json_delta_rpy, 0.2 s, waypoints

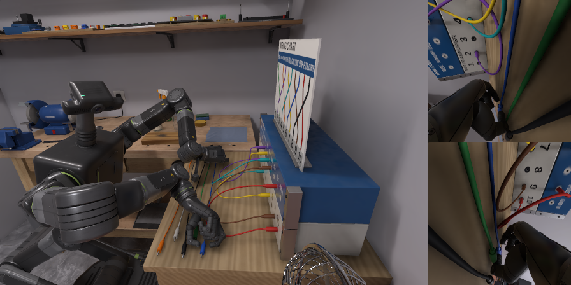R 528 -265 4, -1 -81 -59, 100 -1 0, 12, tips 17 28 107, 17 66 108, 6 43 74, -10 41 66, -21 39 59. L 526 229 4, -7 81 -59, -100 -9 0, 12, tips 17 -28 106, 17 -66 108, 7 -44 74, -10 -40 66, -22 -39 59. Base. Camera 612 -694 513, -9 91 -41, 100 8 -4

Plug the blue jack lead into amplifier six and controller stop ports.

{"right": {"position": {"x": 0.0, "y": 1.2, "z": -4.3}, "rotation": {"roll": 0.1, "pitch": 0.0, "yaw": 0.1}, "thumb": {"thumb_x": 0.0, "thumb_y": 0.1, "thumb_z": 0.0}, "index": {"index_x": -0.1, "index_y": -0.3, "index_z": 0.0}, "middle": {"middle_x": 0.0, "middle_y": 0.9, "middle_z": -0.6}, "ring": {"ring_x": 0.0, "ring_y": 0.0, "ring_z": 0.1}, "little": {"little_x": -0.5, "little_y": 0.1, "little_z": -1.0}}, "left": {"position": {"x": 0.6, "y": -1.3, "z": -4.0}, "rotation": {"roll": 0.0, "pitch": 0.0, "yaw": -0.1}, "thumb": {"thumb_x": 0.1, "thumb_y": 0.5, "thumb_z": 0.0}, "index": {"index_x": 0.5, "index_y": -0.5, "index_z": -0.2}, "middle": {"middle_x": 0.0, "middle_y": 0.0, "middle_z": 0.1}, "little": {"little_x": 0.2, "little_y": 0.0, "little_z": 0.1}}, "base": {"forward": -0.1, "left": -0.1, "turn_left": 0.0}}
